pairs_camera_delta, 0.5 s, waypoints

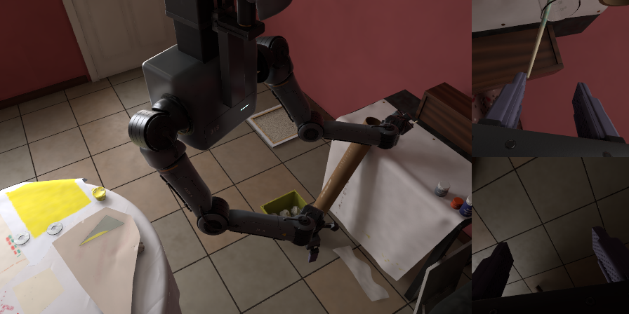R 265 336 1441, 6 65 75, 26 72 -64, 94. L 726 -159 1660, 56 -18 81, -56 -80 21, 56. Base. Camera 1344, -4 -69 -72

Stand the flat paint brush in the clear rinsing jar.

done
